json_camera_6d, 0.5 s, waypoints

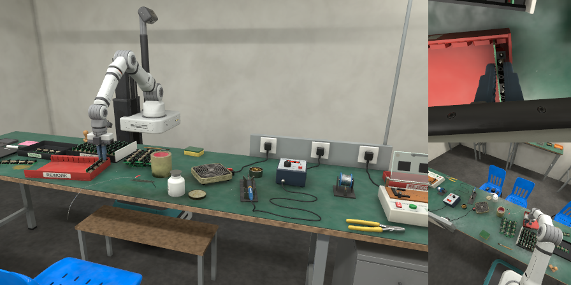R -545 73 1497, -1 96 29, 99 4 -11, 10. Base. Camera 569, 0 -95 -30
{"arm": {"position": [-0.545, 0.073, 1.497], "rotation": [0.116, -0.283, 0.952, 0.993, 0.042, -0.109], "gripper": 0.010}, "base": [0.000, 0.000, 0.000]}

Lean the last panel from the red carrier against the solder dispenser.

{"arm": {"position": [-0.545, 0.054, 1.492], "rotation": [0.117, -0.282, 0.952, 0.993, 0.041, -0.109], "gripper": 0.000}, "base": [0.000, 0.000, 0.000]}
